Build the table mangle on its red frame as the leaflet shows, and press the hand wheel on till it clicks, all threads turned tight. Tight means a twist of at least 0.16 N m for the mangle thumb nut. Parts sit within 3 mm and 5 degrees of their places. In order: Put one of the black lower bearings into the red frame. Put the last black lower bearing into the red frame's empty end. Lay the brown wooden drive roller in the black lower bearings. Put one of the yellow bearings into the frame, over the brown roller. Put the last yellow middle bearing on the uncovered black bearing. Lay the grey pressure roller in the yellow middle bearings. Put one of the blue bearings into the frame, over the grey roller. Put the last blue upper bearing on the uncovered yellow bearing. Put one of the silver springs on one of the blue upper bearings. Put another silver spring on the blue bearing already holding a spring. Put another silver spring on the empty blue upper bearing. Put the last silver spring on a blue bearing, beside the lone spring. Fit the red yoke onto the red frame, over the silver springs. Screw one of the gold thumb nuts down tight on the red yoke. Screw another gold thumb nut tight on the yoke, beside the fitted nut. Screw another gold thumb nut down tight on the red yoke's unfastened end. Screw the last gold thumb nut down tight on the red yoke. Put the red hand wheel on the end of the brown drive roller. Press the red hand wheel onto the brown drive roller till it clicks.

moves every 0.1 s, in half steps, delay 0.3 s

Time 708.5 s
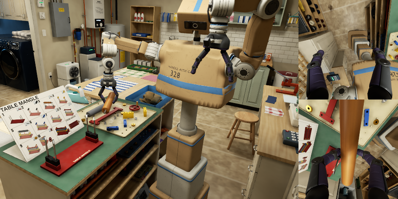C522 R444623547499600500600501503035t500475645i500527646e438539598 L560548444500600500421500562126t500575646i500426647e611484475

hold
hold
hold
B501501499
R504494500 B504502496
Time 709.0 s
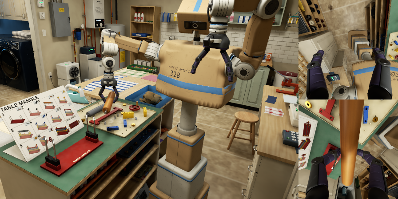C522 R445622545499600500600501503035t500475645i500527646e438536594 L560547444500600500421500562126t500575646i500426647e611484475

B509505492
B514508488
B519511484
B523514480
B527516477
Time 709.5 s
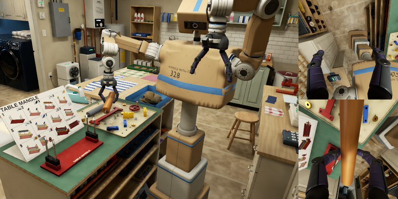C522 R445622544499600500600501502035t500475645i500527646e438536593 L558547442500600500422500563126t500575646i500426647e610484472

B532517474
Rt500532485i500452473 B535519471
B539522467
B542523465
B544524464
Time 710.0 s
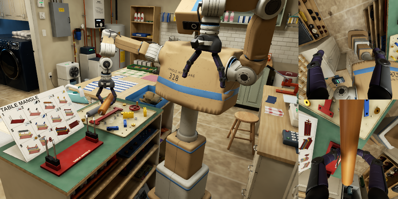C522 R442621538499600500600501493035t500475645i500527646e440536588 L547547426500600500428500569126t500575646i500426647e601484454

B545525462
B545525462
B547525461
B546525461
B546525461
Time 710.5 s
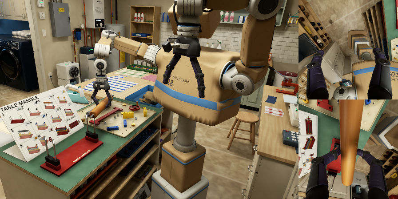C522 R437622529499600501598501480035t500475645i500527646e442536579 L525548403500600500438500579126t500575646i500426647e584484425

B544524463
B542523465
B540522467
B538521469
B534519471
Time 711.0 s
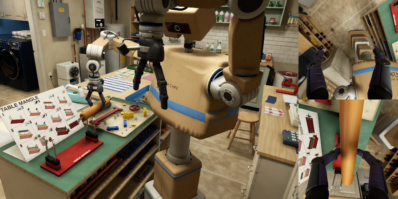C522 R430622519499600501594501465035t500475645i500527646e442536568 L497548382500600500451500587126t500575646i500426647e556484391

B530517474
B526515478
B522512482
B517510485
B513508489
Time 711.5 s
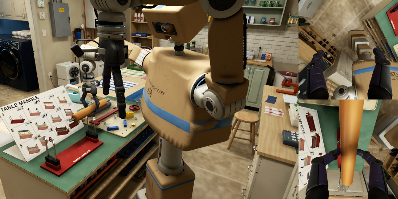C522 R424622514500600501589501455035t500475645i500527646e442536561 L477548370500600500461500592126t500575646i500426647e537484373

B508505493
hold
hold
hold
hold
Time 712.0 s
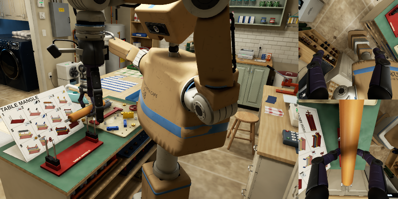C522 R422622512500600501588501452035t500475645i500527646e441536558 L470547366500600500464500593126t500575646i500426647e530484368

hold
hold
hold
hold
R503496499
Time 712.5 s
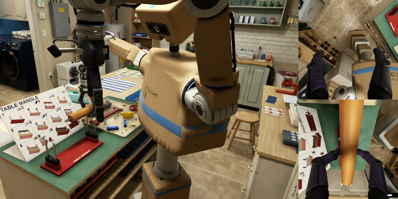C522 R422622512500600501588501452035t500475645i500527646e441536558 L470547367500600500464500593126t500575646i500426647e529484367

R503506495500498500500
R502514492498496499500
R502508492
hold
hold
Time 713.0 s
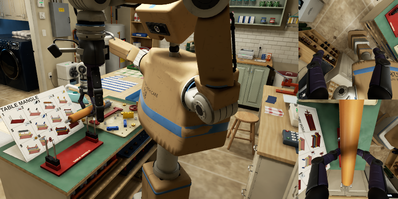C522 R422624511500600500588500453035t500475645i500527646e440537557 L470547367500600500464500593126t500575646i500426647e529484367

hold
hold
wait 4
R488496473
R470498447
R463498431
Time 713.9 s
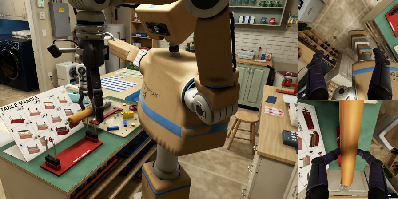C522 R422624511500600500588500453035t500475645i500527646e440537557 L470547367500600500464500593126t500575646i500426647e529484367

R459498425
R460500423
R464506430
R476528452
R489554478e485528462
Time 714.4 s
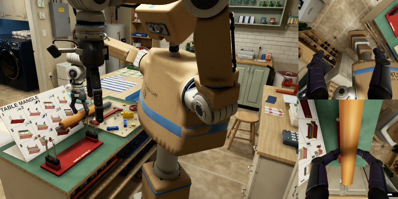C522 R412625496501600500588499453035t500475645i500527646e431535539 L470548367500600500464500593126t500575646i500426647e529484367

R497574494
R500580500
R503580502
R503576502
R503560502
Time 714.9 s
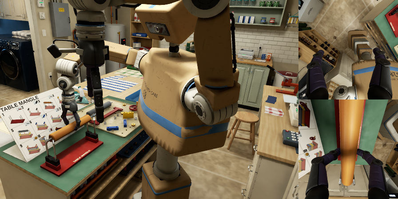C522 R407637487501600500589500453035t500475645i500527646e427541530 L470547367500600500464500593126t500575646i500426647e530484368

R503546502
R503534502
R504528500
R504516500
hold
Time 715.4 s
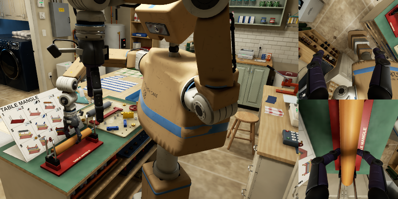C522 R407656487500600500588500453035t500475645i500527646e425553527 L470547367500600500464500593126t500575646i500426647e530484368

Rt500531486i500452472
hold
hold
hold
hold
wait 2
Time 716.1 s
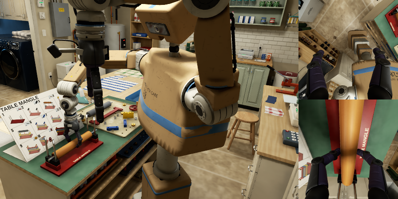C522 R407660487500600500588500453035t500475645i500527646e425556526 L470547367500600500464500593126t500575646i500426647e530484368

hold
R503500499t500526490i500459480
Rt500510497i500483495
Rt500499500i500501500
R502498501t500497500i500503500
Rt500496500i500504500
Rt500484500i500515500
Rt500474501i500526500
